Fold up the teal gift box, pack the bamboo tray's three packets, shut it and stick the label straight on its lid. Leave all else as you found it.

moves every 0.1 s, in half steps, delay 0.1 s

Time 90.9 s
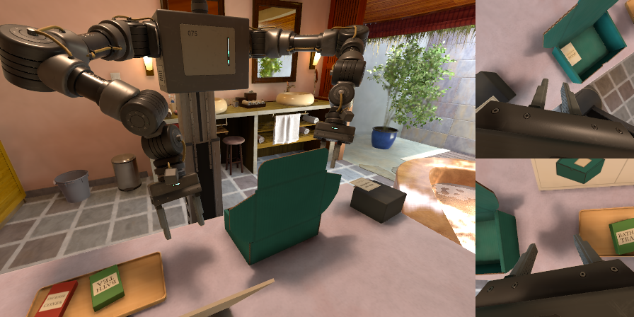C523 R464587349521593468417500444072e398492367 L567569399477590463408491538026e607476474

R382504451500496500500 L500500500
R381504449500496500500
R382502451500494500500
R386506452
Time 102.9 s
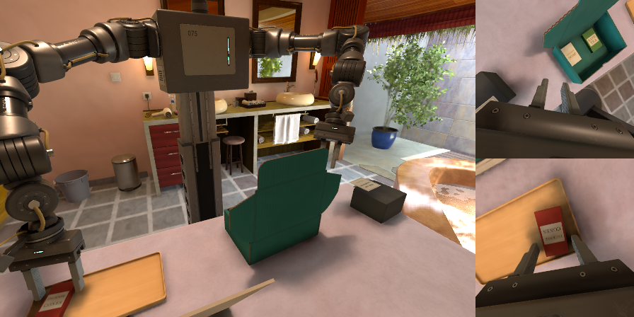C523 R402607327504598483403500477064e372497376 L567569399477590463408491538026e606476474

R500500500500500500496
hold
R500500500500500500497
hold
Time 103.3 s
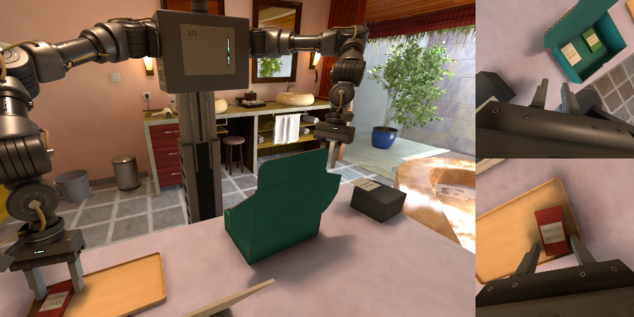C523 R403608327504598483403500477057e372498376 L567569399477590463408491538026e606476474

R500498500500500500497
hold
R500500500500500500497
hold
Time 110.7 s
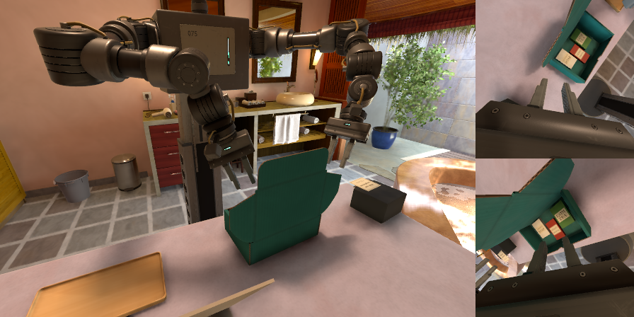C523 R503565368539592502408539500030e418491367 L569563389465588468426495567029e602473467

R469452468525528480500 L504490485498514500500
R471452466524528482500 L502490488498514500500
R475456467526528484500 L502490486496516499500
R482460470528526486500 L502492486496516499500
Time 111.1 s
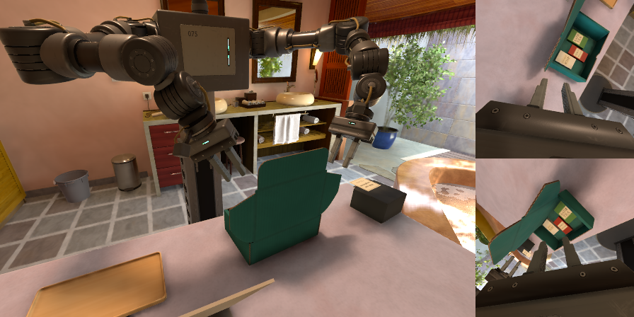C523 R497556362551585508416548524030e403490366 L569561386462588471433496574029e600472464

R492468473533524489500 L504492487498514500500
R500472474533522493500 L504492487498514500500
R506476475536522497500 L504492485498514500500
R509478477536522497500 L504492485498514500500
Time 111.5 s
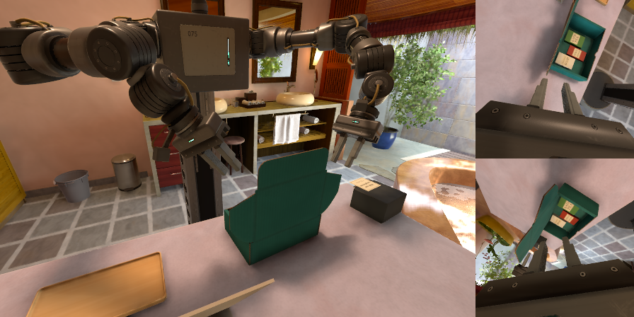C523 R496549356559578518426545550030e398490367 L570559383459587473442498581029e597471461

R509478477536520497500 L504492485498514500500
R507478477536520497500 L502490488498514498500
R507476477536520497500 L502490488496516499500
R507478477536520497500 L502494488498514500500
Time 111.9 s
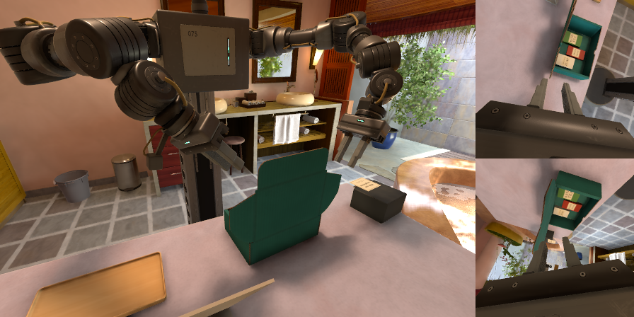C523 R497545352564572527434534567030e400490367 L571558381457587475448499586029e595470458

R509476477536520497500 L498506488498510500500
R510476474536520497500 L492514489500506500500
R508476475538522497500 L493514493
R511480476536520497500 L497506496500502500500
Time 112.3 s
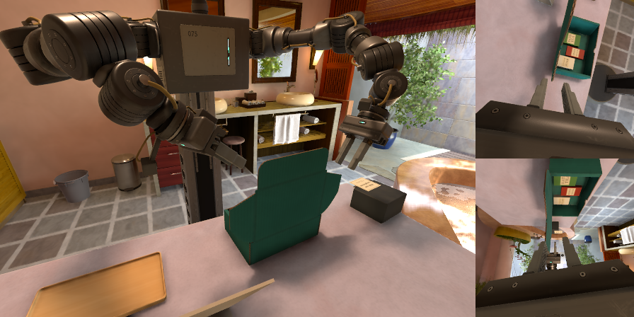C523 R499541347569563534444517581030e405490366 L570559379455587478454500589029e592471454

R520492487530518498500
R532502497524514499500
R527508504 L500500502
R514504502
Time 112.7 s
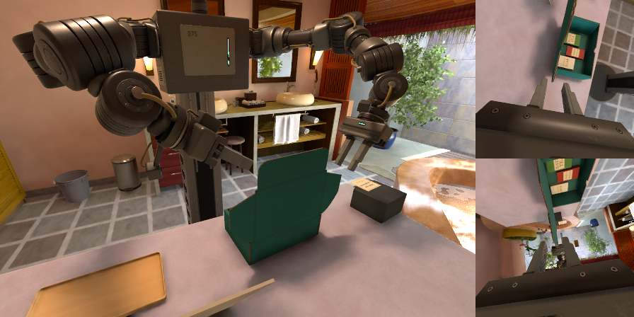C523 R504540345574555538454500589030e412492367 L570559378455587478455500589029e591471454

hold
hold
hold
hold
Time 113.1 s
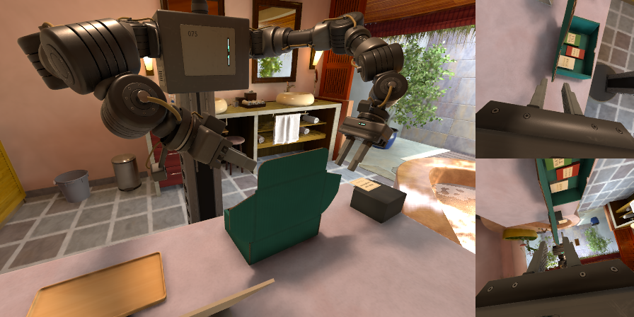C523 R504540345574555538454500589030e412492367 L570559378455587478455500589029e591471454

R524518513500500500487 L487526492500500500488
R548534523 L474552486
R554538526 L469560484
R541528518 L480544487
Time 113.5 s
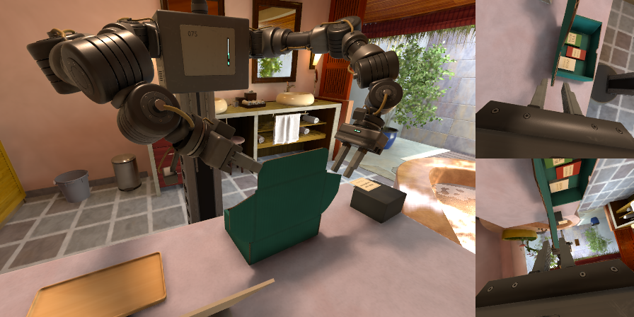C523 R510544348574555538454500589017e415494367 L567565377455587478455499589021e589475452

R520516511 L489524494
hold
R500498502
R500498502500500500482 L500498502498500500483
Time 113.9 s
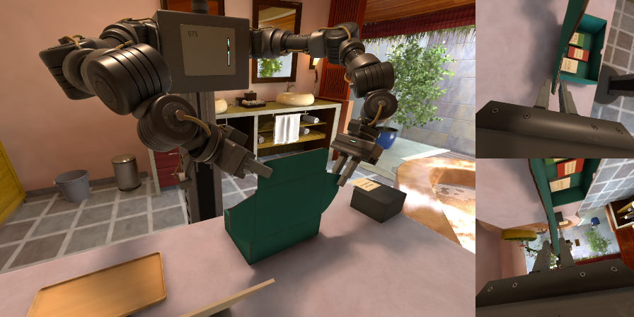C523 R513547350574555538454500589017e418497368 L564570375455587478455500589017e586479449

L500500500
L502500500500500500500
R500500500
hold
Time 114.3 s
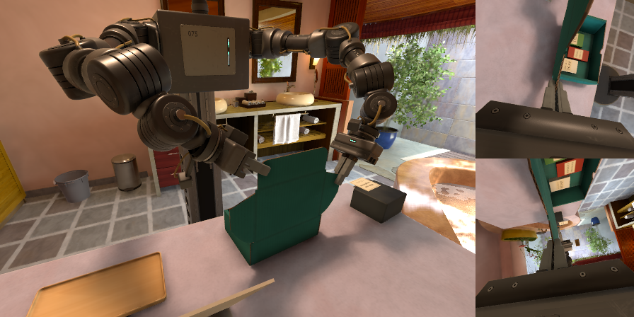C523 R514547350574555538454500589001e418497368 L565570375455586477455500589002e587479450

L498500500
R498500500500500500500
hold
R500500500
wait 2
R497502507487500492500
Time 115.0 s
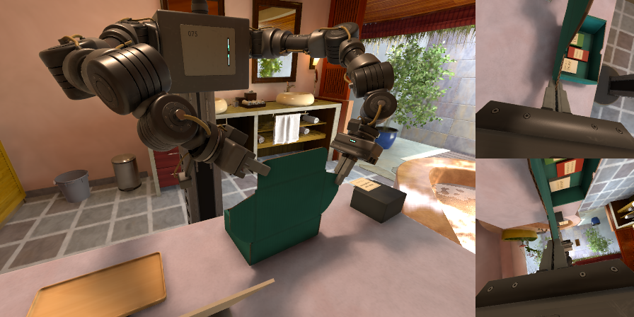C523 R514547350574555538454500589001e418497368 L565570375455586477455500589002e587479450

R494502511471500484500
R492502515463500479500
R490504516461500479500
R492504513460500477500
